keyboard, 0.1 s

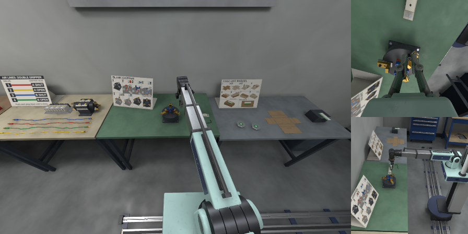R 47 663 758, 0 100 0, 30 0 -96, 8. Base. Head -1 47. Camera 821, 0 73 68, 100 0 0

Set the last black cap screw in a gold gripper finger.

> a18 r4 s3 q10 x3
